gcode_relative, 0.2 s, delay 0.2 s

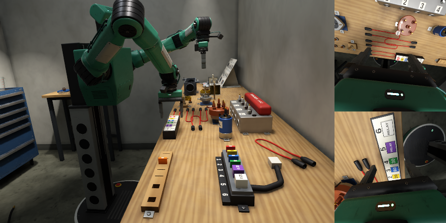R 427 -187 79, 0 0 -100, -100 -1 0, 86. L 589 13 296, 0 1 -100, 0 -100 -1, 110. Base. Camera 582 -1218 377, -16 95 -26, 99 15 -7

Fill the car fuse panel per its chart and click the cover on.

T1 G91 G1 X0.0 Y0.7 Z0.1
T2 G91 G1 X0.0 Y0.8 Z0.0
M100 (base) 0.0 0.5 0.0
